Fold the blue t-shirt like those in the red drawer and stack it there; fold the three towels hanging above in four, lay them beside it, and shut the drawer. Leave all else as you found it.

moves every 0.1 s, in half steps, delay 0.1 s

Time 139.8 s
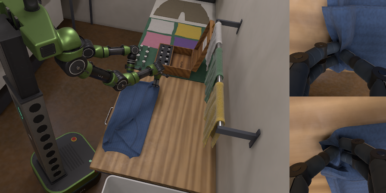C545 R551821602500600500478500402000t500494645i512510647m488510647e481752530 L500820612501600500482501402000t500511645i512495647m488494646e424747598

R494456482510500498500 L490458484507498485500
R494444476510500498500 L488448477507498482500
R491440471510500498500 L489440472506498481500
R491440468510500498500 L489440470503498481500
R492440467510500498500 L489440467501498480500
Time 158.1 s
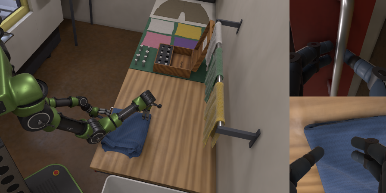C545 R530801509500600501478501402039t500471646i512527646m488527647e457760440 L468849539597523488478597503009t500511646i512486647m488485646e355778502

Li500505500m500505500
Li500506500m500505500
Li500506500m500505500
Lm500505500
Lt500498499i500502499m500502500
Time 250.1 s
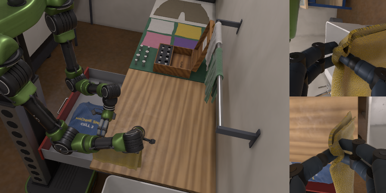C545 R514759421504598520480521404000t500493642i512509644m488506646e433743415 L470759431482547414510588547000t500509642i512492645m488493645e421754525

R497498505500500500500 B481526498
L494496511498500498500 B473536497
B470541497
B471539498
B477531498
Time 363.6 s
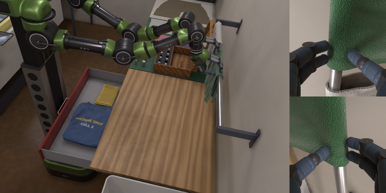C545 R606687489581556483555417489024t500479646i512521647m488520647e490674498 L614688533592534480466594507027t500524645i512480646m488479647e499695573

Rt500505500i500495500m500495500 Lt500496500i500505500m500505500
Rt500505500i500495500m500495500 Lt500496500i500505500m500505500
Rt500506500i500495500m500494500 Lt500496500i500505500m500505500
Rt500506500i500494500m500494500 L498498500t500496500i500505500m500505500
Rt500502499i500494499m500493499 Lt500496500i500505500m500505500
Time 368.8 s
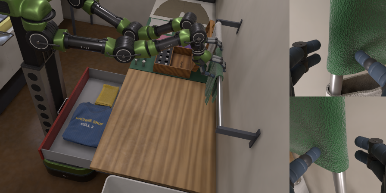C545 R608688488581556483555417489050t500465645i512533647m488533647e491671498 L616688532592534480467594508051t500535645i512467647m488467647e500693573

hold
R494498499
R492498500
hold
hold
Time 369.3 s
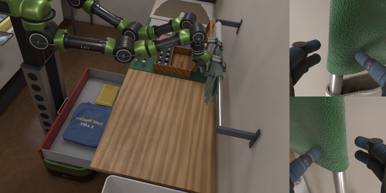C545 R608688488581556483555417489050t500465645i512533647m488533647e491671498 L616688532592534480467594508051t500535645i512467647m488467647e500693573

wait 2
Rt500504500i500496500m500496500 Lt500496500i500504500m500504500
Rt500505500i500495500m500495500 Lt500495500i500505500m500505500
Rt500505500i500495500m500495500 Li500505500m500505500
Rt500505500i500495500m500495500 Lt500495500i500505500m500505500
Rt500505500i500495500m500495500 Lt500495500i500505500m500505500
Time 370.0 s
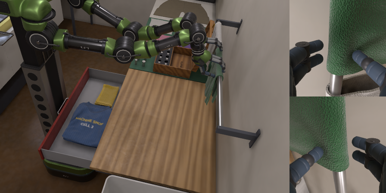C545 R608688488581556483555417489041t500470646i512529647m488529647e491672498 L616688532592534480467594508042t500530645i512471647m488471647e500693573

Rt500505500i500495500m500495500 Lt500495500i500505500m500505500
Rt500505500i500495500m500495500 Lt500495500i500505500m500505500
Rt500505500i500495500m500495500 Lt500495500i500505500m500505500
Rt500505500i500495500m500495500 Lt500495500i500505500m500505500
Rt500505500i500495500m500495500 Lt500495500i500505500m500505500
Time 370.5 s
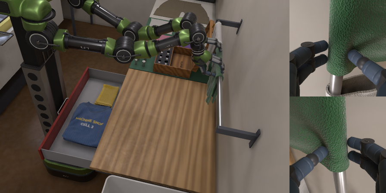C545 R608688488581556483555417489028t500476646i512522647m488522647e491672498 L616689532592534480467594508028t500524645i512478647m488478647e500693573

Rt500506500i500495500m500494500 Lt500495500i500505500m500505500
Rt500502500i500494500m500494500 Lt500494500i500505500m500505500
Ri500494499m500493499 Lt500499500i500506500m500506500
Ri500493499m500493499 Lt500499499i500506499m500506499
Rt500502499i500493499m500492499 Li500507499m500507499
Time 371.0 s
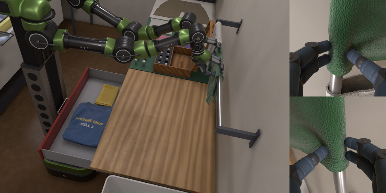C545 R608688488581556483555417489024t500476647i512518647m488518648e491672498 L616688532592534480467594508023t500523647i512483648m488483647e500693573

Li500507499m500507499
Ri500496499m500498499 Li500507499
Rt500508498i500495498m500494498 Lt500498499i500507499m500504499
Rt500512496i500492497m500491496 Lt500494498i500505498m500505498
Rt500515495i500489496m500488496 Lt500490497i500508497m500508497
Lt500486496i500511496m500511496
Rt500512496 Li500510496m500510496
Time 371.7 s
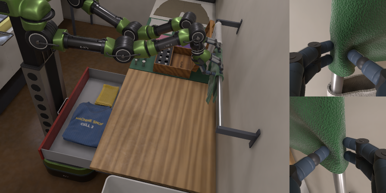C545 R607687488581556483555417489019t500479645i512515647m488515647e491672498 L616688532592534480467594507020t500523645i512486647m488486647e500693573

hold
Rm500492497 Li500507497m500508497
Ri500494498
hold
hold
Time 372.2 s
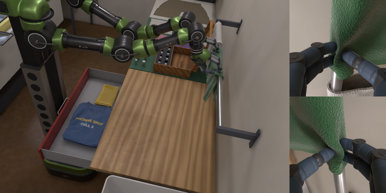C545 R607687489581556483555417489008t500486643i512511646m488512646e491671498 L615687533592534480467594508008t500516643i512491645m488491645e500693573

hold
hold
hold
hold
hold
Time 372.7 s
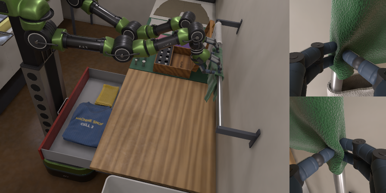C545 R607687489581556483555417489008t500486643i512510645m488512646e491671498 L615687533592534480467594508008t500516643i512491645m488491645e500693573

hold
hold
hold
hold
hold
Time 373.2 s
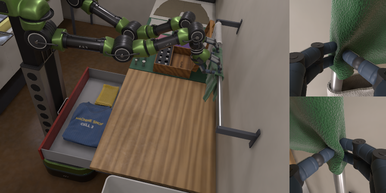C545 R607687488581556483555417489008t500486643i512510645m488512646e491671498 L615687533592534480467594508008t500516643i512491645m488491645e500693573

hold
hold
hold
Rt500508497i500492497m500490496 L508506500t500491497i500508497m500508497
R504508499t500515493i500487494m500484493 L506504501t500484493i500514494m500514494
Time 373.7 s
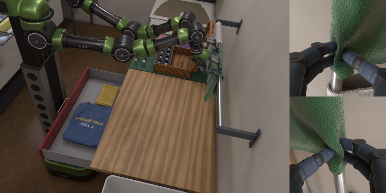C545 R607687488581556483555417489008t500486643i512510645m488512646e491671498 L615687533592534480467594508008t500516643i512491645m488491645e500693573

R502506500t500519491i500484492m500482491 L504504501t500481491i500516492m500517492
R500506500i500485493 L502506502t500483492i500516493
R500506500m500484493 L502506500m500515493
R498506500t500515493 L500506500i500515493
R496504501 L498504500
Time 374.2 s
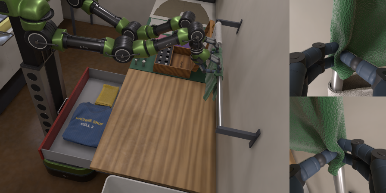C545 R606686489581556483555417489001t500490641i512508644m488509645e491672498 L614687533592534480467594507002t500512642i512493644m488494644e500693573

R496504501 L496504503t500484492
R494502501 L494502503
R492500502m500484493 L494502503
R490500502 L492502502
R490498502 L490500502
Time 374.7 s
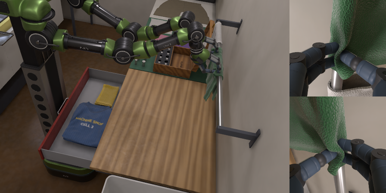C545 R606686489581556483555417489001t500490641i512508644m488508645e490674498 L614687533592534480467594507001t500512642i512493644m488494644e499694573

R490496502 L490498502
R490494502 L490496502
R488494502 L488496502
R486494503 L486496503
R488494502t500516493 L489494504
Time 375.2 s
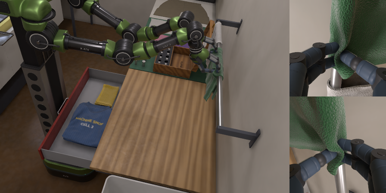C545 R605686489581556483555417489001t500490641i512508644m488508645e490676499 L613687533592534480467594508001t500512642i512494644m488495644e499696573

Ri500486494
R494496501
Rt500516492i500485493m500484492 L496498501
Ri500484493
hold
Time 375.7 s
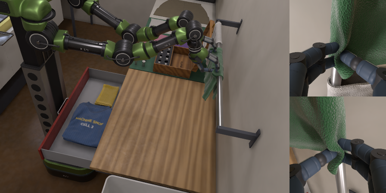C545 R604685489581556483555417489001t500490642i512508645m488508645e490677499 L612687533592534480467594508001t500512642i512494644m488495644e498696573

hold
hold
Rt500517492
hold
Rm500483492
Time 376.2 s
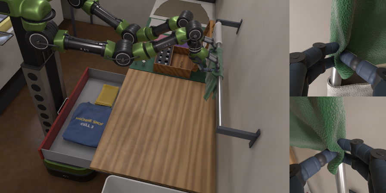C545 R604685489581556483555417489000t500490642i512508645m488508645e490677499 L612687533592534480467594508001t500512642i512494644m488495644e498697573

hold
hold
hold
hold
hold
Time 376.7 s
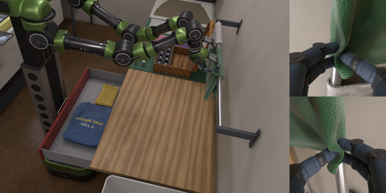C545 R604685489581556483555417489000t500490642i512508645m488508645e490677499 L612687533592534480467594508001t500512642i512494644m488495644e498697573

hold
R482492503499500494500 L487490505500500498500
R467484507497502486500 L475480507499500496500
R447478510498502478500 L457470510499500494500
R433472513496502470500 L443464513497498493500
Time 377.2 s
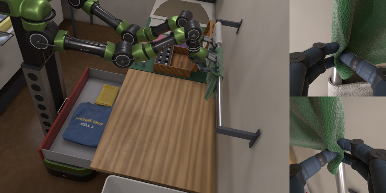C545 R603685489582555483554417489000t500490642i512508645m488508645e489681499 L611686533592534480467594507001t500512642i512494644m488495644e498698573

R419470514495500464500 L427462514496498491500i500515493
R409470514494500460500 L416464516495500487500
R401476513494500456500 L405470516497500484500
R394482512495498456500i500483492 L399480516497500482500t500483492
R390494509497496456500 L395492514497500482500
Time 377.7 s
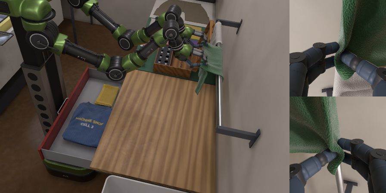C545 R587678492593531481530405492000t500491642i512508646m488508646e480706501 L596678537594526479475597505001t500512642i512494645m488495644e492708574

R387506506500494457500 L392504513496500480500
R389522503503492465500m500482491 L392522511497500482500
R390536501507492474500 L396536508495502487500
R396548498514494487500 L407550504497508494500m500515493
R400558497518498499500 L424558498500514502500
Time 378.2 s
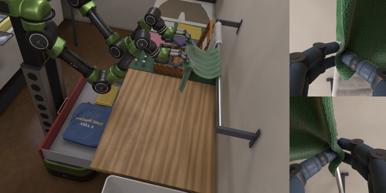C545 R564680493599505485504400492000t500491642i512508646m488509646e461731501 L574680539597513478487599502000t500511642i512494645m488494644e479725575

R406564498522506506500 L444566495503522507500
R411568501524514508500 L461570489504530509500
R415572502524520508500 L475572487504536511500
R420570506526522507500 L482570483504538511500
R428566506529524511500 L486566482504538511500
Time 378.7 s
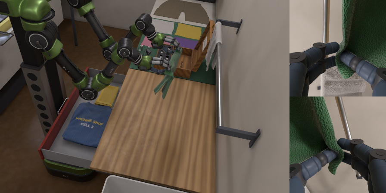C545 R545694493598509481504403477000t500491642i512508646m488509646e443743500 L563694537591517463484598506000t500512642i512494645m488495644e469736581

R436562506531524514500 L490562480506538511500
R442558505532524516500 L494558479506536511500
R446556506531526514500 L495558476508536511500
R449556508531526514500 L497558476508536511500
R451556510531528514500t500517491 L497558474510534510500
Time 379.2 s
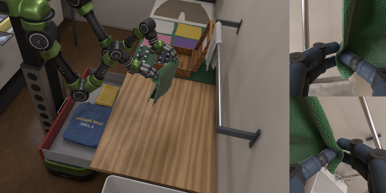C545 R532707494592523468507411455000t500491642i512507646m488508646e431749502 L560707532577526442479597515000t500512642i512494645m488495644e467739586

R453554511531528512500 L495556474510534508500
R455552511531528512500 L495554473510534508500i500515493
R457550510531528512500 L495552473510532508500
R460550512531528512500 L494552471510532508500
R460550512531528512500 L494552471511532506500
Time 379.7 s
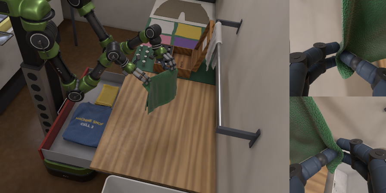C545 R522719496581539457503424436000t500491642i512507645m488508646e424751503 L559719526559535427478594527000t500512642i512494645m488495644e469738588

R462550512531528514500 L494550471511532506500
R462548514531528514500 L492548471511530506500
R464546513531528514500 L490548471511530506500
R464546513531526514500 L486548470511530504500
R464544513532526516500 L486546470511530502500
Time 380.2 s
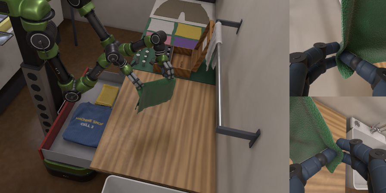C545 R515730498567557453495440420000t500491642i512506645m488508646e419753504 L557731519540543419481590539000t500512642i512494645m488496644e471736586

R464542513532524516500 L484544469511528502500
R465542511534524518500 L482542471511528502500
R465540511534522518500 L480542471511526502500
R463540511534520518500 L478540472511526502500
R464538513536518515500 L474540472510526500500
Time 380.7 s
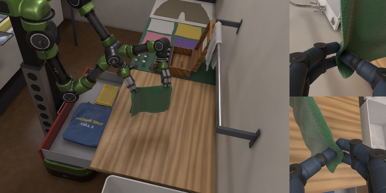C545 R508739500553573456487457411000t500491642i512506645m488508646e417753503 L554739513524549416487587548000t500512642i512495645m488496644e472734584

R462538512538518515500 L472538473510526500500
R460536512538518515500 L468536474510524500500
R460536512538516515500 L464536474510524500500
R458534512540514515500 L460536475510524500500
R455534511539510513500 L459534477510522498500
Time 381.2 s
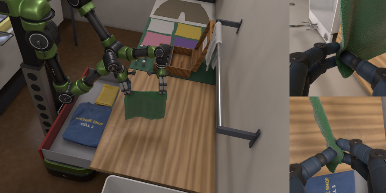C545 R500749504537589473477481405000t500491642i512506645m488508645e411754501 L547749507506556417497583556000t500512642i512495645m488496644e472733581

R453532511541510512500 L455532480510522498500
R449530512541508510500 L449530481510520498500
R447526512542506508500 L446526484512520498500
R443524511542504506500 L442522485510518498500
R443520511542502504500 L442518487509516496500
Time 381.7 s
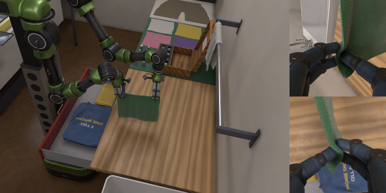C545 R490756506528596499471507405000t500491642i512506645m488507645e401755500 L538756503494562422507579561000t500512642i512495645m488496644e469735578

R445518511538502505500m500483492 L443516491507514497500
R453514509531502504500 L452512493507512497500
R461510508523500504500 L461508497506508499500
R474504505515500501500 L475504499504506499500
hold
